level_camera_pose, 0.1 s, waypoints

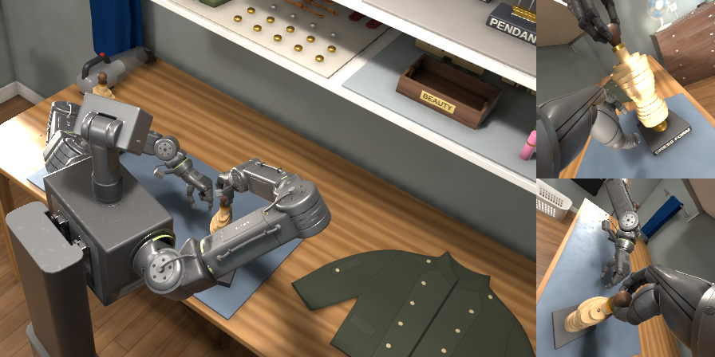R 28 1278 1220, 1 100 0, -43 0 90, 24, tips 13 22 104, 20 59 105, 6 59 105, -8 34 50, -18 33 45. L -38 1407 1301, 17 93 -32, -92 27 30, 23, tips 12 -15 104, 13 -64 105, 5 -37 62, -9 -34 55, -18 -34 49. Base. Camera 1596, 8 70 71, 99 -11 0
R507820555501600500457500590024t500500500i500500500m500500500r500500500l500500500 L491852575517593468408527530023t500500500i500500500m500500500r500500500l500500500 B500500500

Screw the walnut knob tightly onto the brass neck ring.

R507819555501600500426500568028t500498500i500502500m500502500r500500501l500500501 L491852575516593468408526530023m501500500l500500498 B500499500
